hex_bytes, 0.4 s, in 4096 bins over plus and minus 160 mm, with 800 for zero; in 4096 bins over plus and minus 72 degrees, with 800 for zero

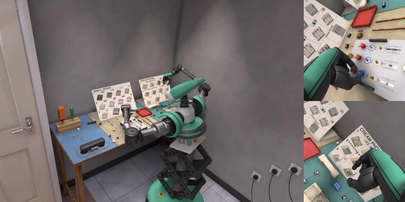R 211 774 1935, -2 100 0, -88 -2 47, 13, tips 15 28 124, 15 67 126, 7 44 74, -10 40 66, -21 39 59. L -127 995 1524, -1 100 0, -2 0 -100, 5, tips 15 -32 124, 15 -61 125, 7 -44 74, -10 -40 66, -22 -39 60. Base. Camera 1065, 4 45 89, 100 -8 0

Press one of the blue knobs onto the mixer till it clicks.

800800800800800800DDE800800800800800800800800800800800800800800800800800800800800800FFF8027CA80081183D802800800800800800800800800800800800800
